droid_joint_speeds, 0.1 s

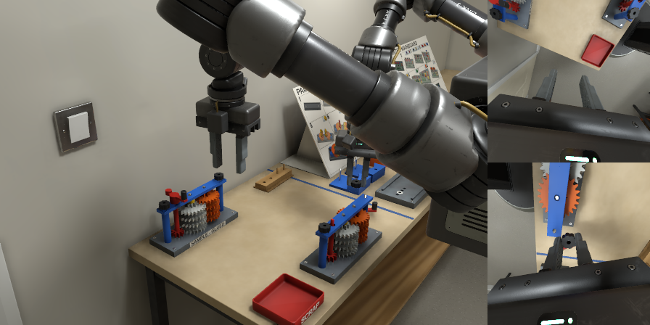R joints 118 7 -128 127 -47 4 -90, 394 -106 945, 0 0 -100, 93 38 0, 22. L joints 130 32 -119 112 -72 28 86, 487 253 1098, 0 0 -100, -98 -18 0, 41. Torso joints 738. Base. Camera -69 867 1487, 58 -69 -42, -77 -64 -2

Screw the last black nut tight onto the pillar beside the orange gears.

[0.04, -0.06, 0.01, 0.18, 0.05, -0.12, -1.13, 1.00, 0.01, 0.01, 0.00, 0.01, -0.01, 0.01, 0.00, 0.62, -0.005, 0.000, 0.000, 0.00]
